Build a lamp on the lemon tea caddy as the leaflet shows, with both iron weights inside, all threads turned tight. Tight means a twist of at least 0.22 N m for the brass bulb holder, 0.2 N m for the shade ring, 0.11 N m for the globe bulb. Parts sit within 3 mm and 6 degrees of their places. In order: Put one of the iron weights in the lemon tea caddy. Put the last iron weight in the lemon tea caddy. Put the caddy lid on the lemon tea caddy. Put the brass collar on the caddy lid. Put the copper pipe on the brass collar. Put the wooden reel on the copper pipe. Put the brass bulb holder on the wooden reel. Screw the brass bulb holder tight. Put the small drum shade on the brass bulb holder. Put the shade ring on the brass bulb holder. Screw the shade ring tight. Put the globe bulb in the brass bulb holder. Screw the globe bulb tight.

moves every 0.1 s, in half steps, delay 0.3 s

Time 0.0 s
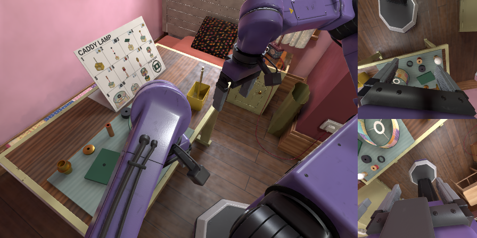C550 R544596346500600500583500556094e619550382 L498607296500600500417500444094e478589223

hold
B501500498
B504500492
B508500483
B512500473
B516499464
R500500504 L500500504 B519499455
R502500503 B523499448
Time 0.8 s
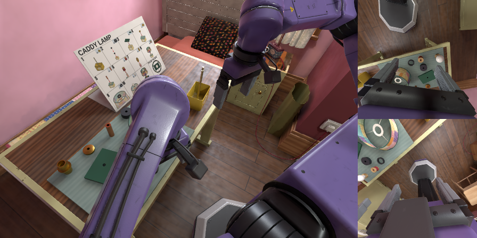C550 R545596350500600500585500553094e622550384 L497607302500600500415500447094e475589230

B526499442
B530498434
B532498427
L502500503 B535497422
B536497419
